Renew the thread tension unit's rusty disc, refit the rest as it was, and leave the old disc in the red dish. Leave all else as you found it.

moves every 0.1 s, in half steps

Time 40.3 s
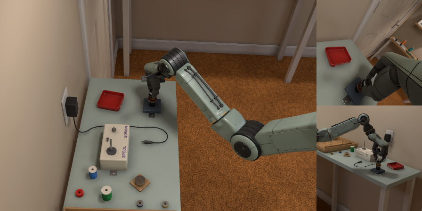C545 R507738508501600500459500591008t521537649i521576650m508552581r487549572e583712429

R501500503499426502500
R501500503499426502500m500501497r500501497
R499498502499426502500
R499500502499426502500
R501500503497426501500m500501498r500501499
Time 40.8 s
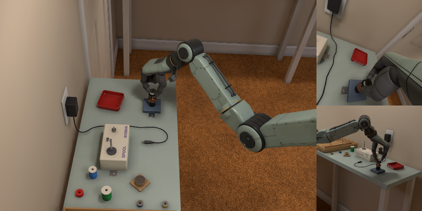C545 R508738508500600501410500543009t521537649i521576650m508553577r486551568e588710437

R501498503498426499500
R499498502498428499500
R499498502497434501500
R499498502497438501500
R499498502499440502500t499511497i502490497
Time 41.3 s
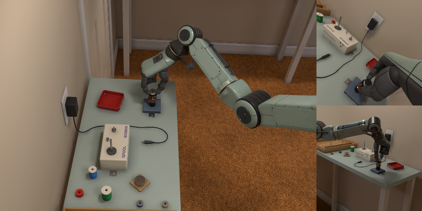C545 R508738508500600500402500480009t521537649i521576650m508554576r486552568e585696450

R499498502500452500500t500505499i501496499
R499498502498468499500t499500500i500501500
R498498499498482499500t500499500
Rt499499500
Ri500501500
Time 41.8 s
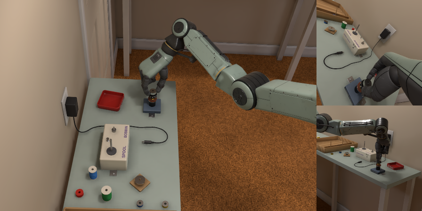C545 R507738508500600500411500454012t521535649i521577650m508554576r486552568e581686457

R500500500t500498500i500502500
Rt500497500i500503500
hold
Rt499499500i499501500m500499505r500498504
R500500500500518500500m500498508r500499506
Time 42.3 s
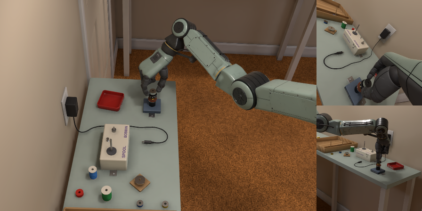C545 R507738509500600500410500456016t520532649i520580650m508553579r487550570e581686457

R500500500500542500500m500499510r500499506
R501500498500554500500r500499506
R501500498500556500500m500501505r500499505
R501500498500562500500r500499504
R501502498500570500500m499500503
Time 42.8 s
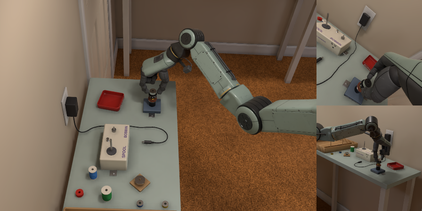C545 R508738508500600499400500509016t520532649i520580650m508552588r487549579e587702446

R499502497500574500500r500499502
R498500499502574501500
R498500499503572499500
R500500500501572498500
R500500500501572498500
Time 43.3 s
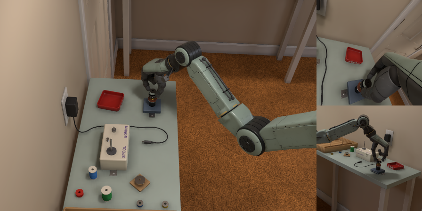C545 R508738508500600500425500566015t520532649i520580650m508552590r487548580e588712433

R500502500501572498500
R498502499501572498500
R498500499501574498500
R498500499501574498500
R498502499501576498500
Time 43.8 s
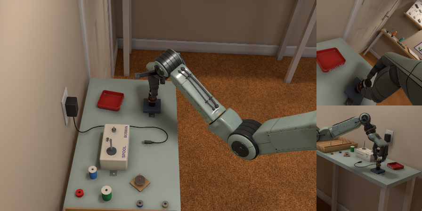C545 R508738508499600500492500600015t520532649i520580650m508552590r487548580e580710428

R498500499501576498500
R498500499499578497500
R500498500499568497500t499504500i500497500
R501498498501542496500t500506500i501495500
R501500498501518498500t500506500i501495500
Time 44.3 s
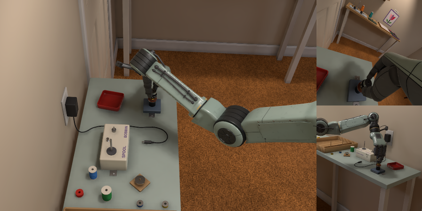C545 R507738508500600501546500589010t520536649i521577650m508552590r487548580e567698430

R500498500499500497500t500502499i500498499
R500500500498478499500t500506498i500495498m500501498r500501498
R500500500500450500500t501510497i501490497m501500496r500500496
R502500501500430500500t501512497i502488497
R502500501500424500500m500500496r500500496
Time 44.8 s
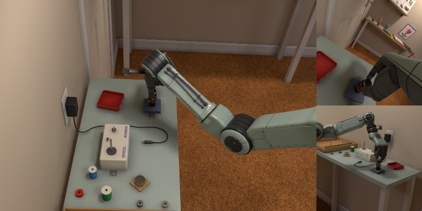C545 R508738508500600500508500600008t520537649i521576650m508552586r487548576e573705429

R500500500500424500500t500512497m500500496r500500497
R500500500499424502500m500500496r500500497
R500500500499426502500m500500496r500501497
R500500500499426502500
R500500500499426502500m500500496r500501497
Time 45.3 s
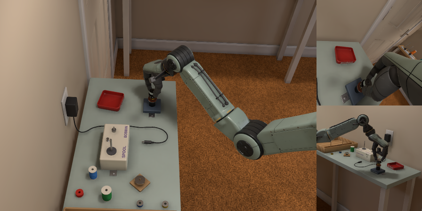C545 R507738508501600500441500581008t520537649i521576650m508553580r487549571e585712430

R500500500499428502500
R500500500499428502500m500501497r500501497
R499500502497428501500
R499500502497426501500
R499500502497424501500m500501499r500501499
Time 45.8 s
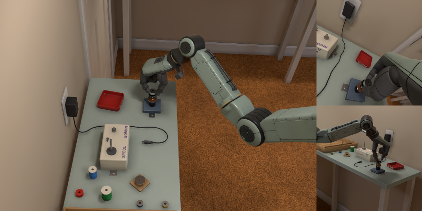C545 R508738508500600501405500532009t520537649i521575650m508554576r487550568e588708439

R499500502498426499500
R500500500498432499500
R500500500497436501500
R500500500497438501500t500510497i501491497
R500498500498452499500t500504499i500496499
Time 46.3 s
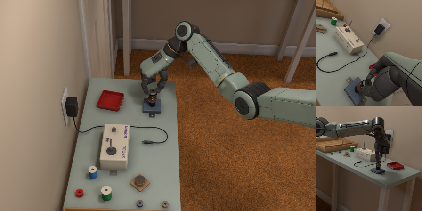C545 R508738508500600500407500464009t520537649i521576650m508554576r486551567e584693453

R500500500498470499500t500499500i500501500
R500500500500502500500
R500500500500536500500i500501500
R501500498500552500500t500499500
R501500498500556500500t500498500i500502500
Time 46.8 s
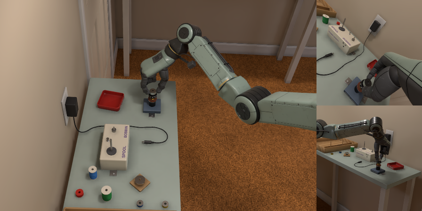C545 R508738508500600500401500484013t520535649i521578650m508554576r486551567e585696451

R498500499500562500500t500497500i500502500
R498500499500570500500i500502500
R501500498500574500500t500498500m500499503r500499502
R501500498500574500500m500498508r500499506
R498500499500572500500m500498509r500497508
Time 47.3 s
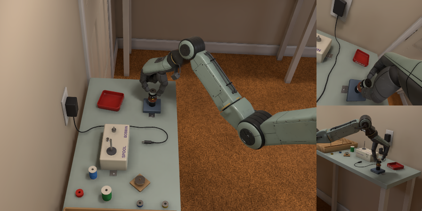C545 R508737508500600499413500549016t520532649i521580650m508552581r487550572e588709438

R498502499501572498500m500499508r500498508
R500502500501574498500m500500506r500499506
R500500500503572499500i499500500m500500503
R498500499503572499500m499501502
R498500499501574498500r500500501
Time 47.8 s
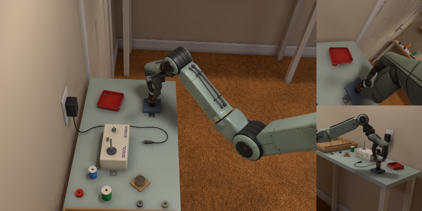C545 R508737508499600500464500593016t520532649i520581650m508552589r487548579e584712429

R498500499501574498500
R498502499499574497500m500500501
R498500499499576497500
R500500500499578496500
R501500498501568496500t499503500i500498500
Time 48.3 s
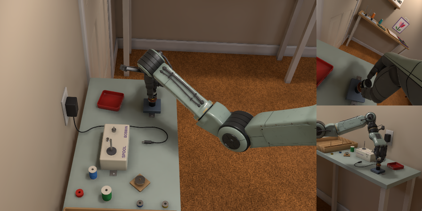C545 R508738509499600500534500594016t520532649i520581650m508552589r487548580e571702429

R499498497501542498500t500505500i501495500
R500498500499518497500t500505500
R502498501499500497500t500505500i500495500
R500500500500480500500t500502499i500498499
R500500500500450500500t500506498i500494498m500500498r500500498
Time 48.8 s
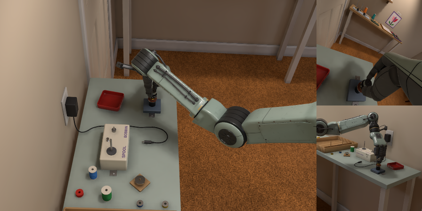C545 R507738508500600500536500593010t520536649i521577650m508552590r487548580e568699430

R500500500500430500500t501511497i502489497m500500496r500500496
R503500499500424500500t501512497i502488497
R501498498500424500500m500500496r500500496
R500498500499424502500t500512497m500500496r500500497
R500500500499424502500i502488497m500500496r500500497
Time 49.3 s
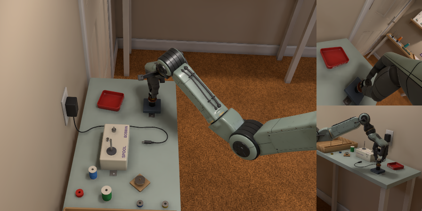C545 R507738508501600500466500594009t520537649i521576650m508553583r487548574e581710428

R502500501499426502500m500500496r500501497
R502500501499428502500
R500500500499428502500m500500496r500501497
R500500500499426502500
R499500502497426501500m500501497r500501497
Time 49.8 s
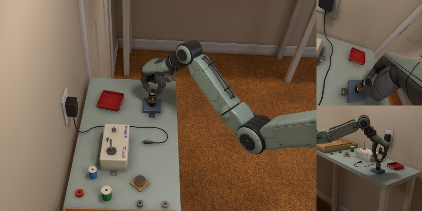C545 R508738508500600501414500551008t520537649i521576650m508553578r487550569e588711435

R499500502497426501500
R500500500497426501500
R500498500500426500500m500501499r500501499
R499498502500430500500
R499498502497436501500
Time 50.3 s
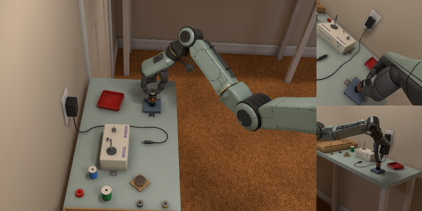C545 R508738508500600501401500486009t520537649i522576650m508554576r486551567e586700448

R500498500497440501500t501510497i501490497
R500500500498452499500t500504499i500496499
R500498500498466499500t499500500i500501500
R500498500498482499500t499499500
hold
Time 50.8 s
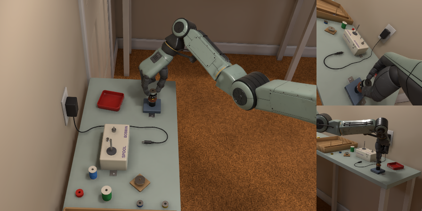C545 R508738508500600500411500454012t520535649i521577650m508555576r486551567e581686457

Rt499499500i500501500
Rt500498500i500502500
Rt500497500i500503500
Ri500502500m500500501r500500501
Rm500499506r500498506
R500500500500518500500i499500500m500498509r500497508
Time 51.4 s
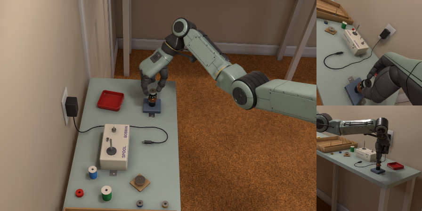C545 R507737508500600500410500456016t520532649i521580650m508554580r487550571e581686457

R500500500500542500500m500498509r500497508
R501502498500552500500i499500500m500499506r500499506
R501500498502554501500m500499504r500500504
R501500498500562500500m500500503
R498502499500572500500m500501502
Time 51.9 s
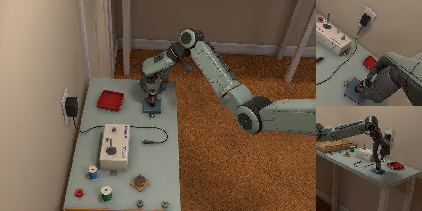C545 R508737508500600499400500509015t520532649i520581650m508552589r487548579e587702446

R498502499500576500500r500500501
R501500498500574500500
R501500498501572498500
R498500499503572499500
R498500499503574499500
